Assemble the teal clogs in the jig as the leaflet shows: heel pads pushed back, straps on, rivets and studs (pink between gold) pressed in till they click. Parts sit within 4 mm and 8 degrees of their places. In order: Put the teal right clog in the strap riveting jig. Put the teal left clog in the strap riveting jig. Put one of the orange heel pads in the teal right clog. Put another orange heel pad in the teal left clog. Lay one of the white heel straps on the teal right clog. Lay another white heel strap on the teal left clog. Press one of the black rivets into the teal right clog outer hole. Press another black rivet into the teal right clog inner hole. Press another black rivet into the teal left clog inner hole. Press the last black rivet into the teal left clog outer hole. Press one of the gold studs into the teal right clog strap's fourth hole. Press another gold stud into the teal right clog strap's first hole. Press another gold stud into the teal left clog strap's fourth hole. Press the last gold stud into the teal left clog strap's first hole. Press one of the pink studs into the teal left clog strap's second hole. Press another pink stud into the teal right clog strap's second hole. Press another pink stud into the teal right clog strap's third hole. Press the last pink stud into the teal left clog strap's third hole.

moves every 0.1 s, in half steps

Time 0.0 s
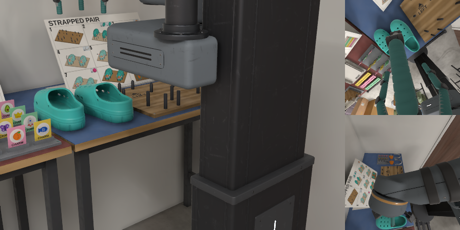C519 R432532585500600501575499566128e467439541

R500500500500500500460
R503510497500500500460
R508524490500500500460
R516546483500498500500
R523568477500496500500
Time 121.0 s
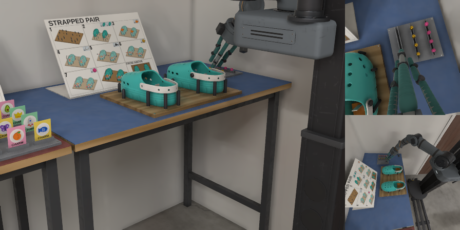C519 R544594697462582543538472588032e562497620

hold
hold
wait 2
R495510507501500498500
R489518511
R486522514
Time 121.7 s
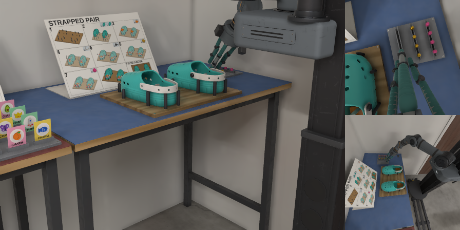C519 R543597699462582543538471588032e561499621

R486520512
R491516507
R496510505
R497504503
hold
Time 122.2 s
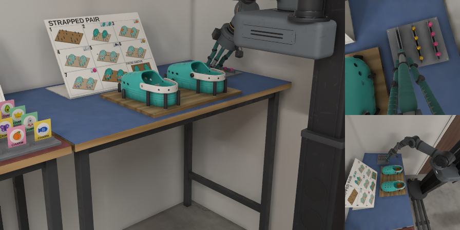C519 R541600701462582543538471588032e560503623

R500500500
hold
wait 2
R500500500500500500481
hold
hold
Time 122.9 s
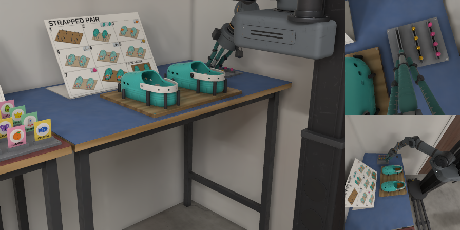C519 R541600701462582543538471588024e560503623

hold
hold
hold
R500490500
R500470500500500500490
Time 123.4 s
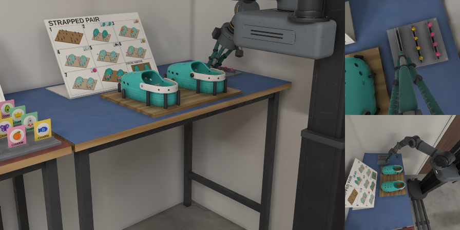C519 R541598701462582544538471588019e560502623

R498442499498500495500
R496414498497504486500
R488402486496508474500e456376486
R472402464492508468500
R458424446488506467500
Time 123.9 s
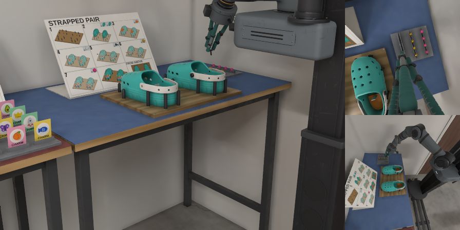C519 R537575696480588543537466587019e551477619

R447458430487504469500
R440486421486502470500
R433496411484498472500
R430500404482494471500e418496447
R429500401483490473500
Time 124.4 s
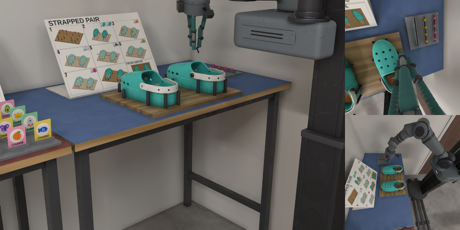C519 R519571673503595530526470592019e531463609

R429502399485484474500
R429502399486476477500
R429504399488472478500
R426502396492466477500
R426502396495460476500
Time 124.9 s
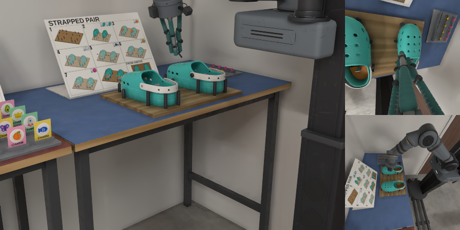C519 R500572646516596524496476597019e513462593

R428502397496456472500
R430504397500454468500
R430504397505452463500e423528405
R429504395507450457500
R429504395510452454500
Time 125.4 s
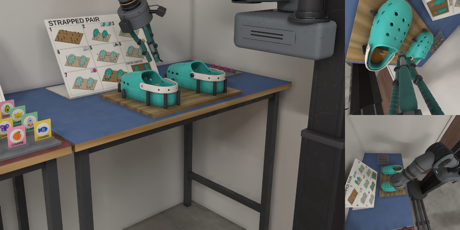C519 R481572618534586538448484584019e493467570

R430510397512452451500
R435522401514456450500
R441538408516460450500
R457564432517466455500
R479582463515474465500
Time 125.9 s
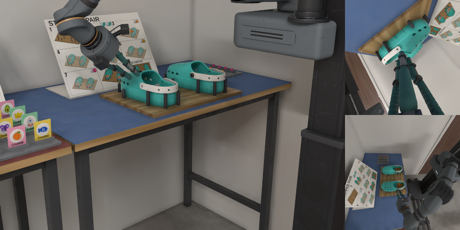C519 R466583594549559564419505558019e473495544

R495576487508484480500
R500558500501492492500
R501536503
R499520502
R499510502500500500500
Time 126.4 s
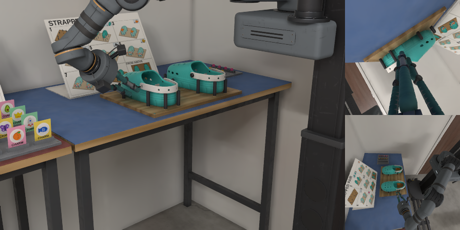C519 R465594593549554568416509554019e474515541

hold
hold
hold
hold
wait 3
R499500502499498502500
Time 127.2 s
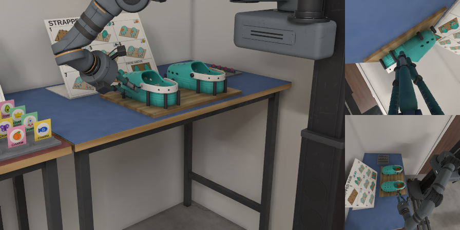C519 R465594594549554568416509554019e474516541

R500498504
R501498507499498502500
R501498507497496501500
R504498506
R508500506500500500500
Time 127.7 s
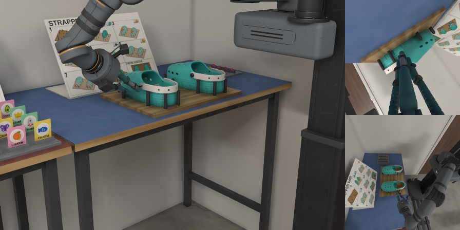C519 R466594595547556569415508552019e473512541

R508500508
R508500508
R508500508
R508500506
R508500508
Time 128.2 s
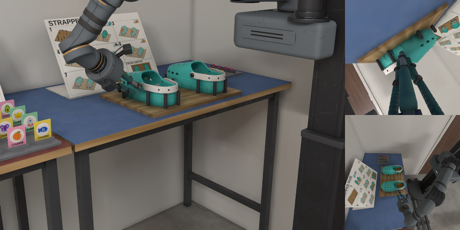C519 R468594597547555569415508552019e473510543

R508500508
R510500508
R508500506
R508500506
R511500509
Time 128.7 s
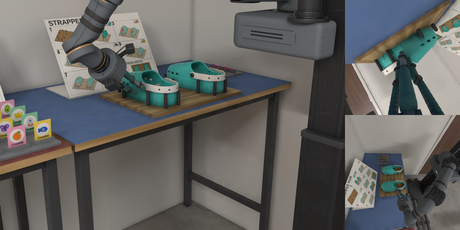C519 R470594599547555569414508551019e473508544

R512500512
R502500501500500500500
R500502500500502500500
hold
hold
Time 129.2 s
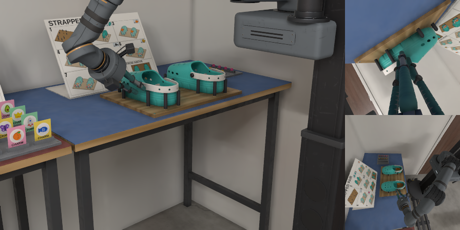C519 R470594599547555569415508552019e473508544

hold
hold
R498500499
R496498498
R495498496
R493500495
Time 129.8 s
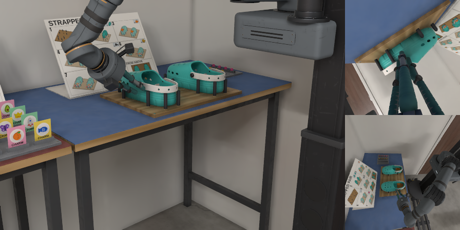C519 R469593598547555569415508552019e473508544

hold
R498502499
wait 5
R499500497
hold
hold
